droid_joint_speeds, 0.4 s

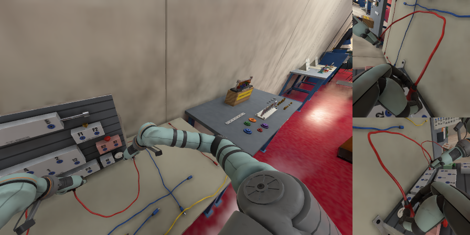R joints 46 47 -41 111 75 -77 -19, 510 -129 160, 54 -18 -82, 7 98 -17, 2, tips 18 28 91, 16 47 92, 6 38 53. L joints 45 39 -39 104 76 -83 -16, 513 107 133, 44 21 -87, -10 98 18, 2, tips 15 -28 90, 16 -47 92, 6 -37 53. Torso joints 292. Base. Head -38 31. Camera 106 -55 639, 64 -52 -57, -61 -79 5

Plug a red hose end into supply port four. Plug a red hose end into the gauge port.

[0.00, -0.10, -0.02, -0.31, 0.00, 0.23, -0.44, 1.00, -0.002, 0.003, -0.002, 0.000, 0.000, -0.002, 0.000, 0.000, 0.003, 0.13, -0.40, -0.15, -0.76, -0.02, 0.33, -0.62, 1.00, 0.001, -0.017, -0.013, 0.004, 0.015, -0.013, 0.000, 0.000, 0.000, 0.000, 0.000, 0.000, 0.000, 0.00, 0.00]
